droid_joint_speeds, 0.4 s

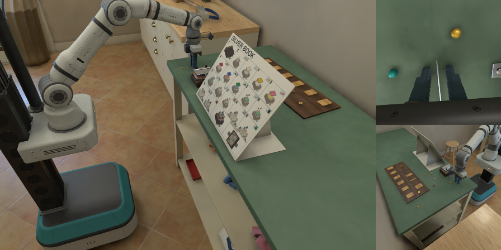R joints -13 44 69 0 67 14, 705 150 862, 1 0 -100, 0 -100 0, 22. Torso joints 359. Base. Camera 291 -1033 1506, 23 73 -64, 95 -31 -1

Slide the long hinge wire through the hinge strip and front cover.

[-0.01, -0.12, 0.19, 0.00, -0.08, 0.01, 0.80, 0.000, 0.000, 0.000, 0.000]
